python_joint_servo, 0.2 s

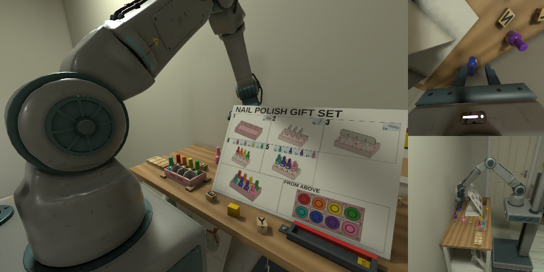R joints -3 46 9 91 -31 39 66, 656 50 98, 17 -18 -97, 56 83 -6, 42. Torso joints 604. Base. Camera 19 -290 341, 67 69 -27, 71 -70 -6
arm.servo_j([-0.049, 0.801, 0.163, 1.596, -0.541, 0.673, 1.159])
arm.gripper.move(0.042)
torso.move(0.604)
base.move(0.000, 0.000, 0.000)

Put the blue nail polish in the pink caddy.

arm.servo_j([-0.032, 0.808, 0.161, 1.601, -0.549, 0.645, 1.141])
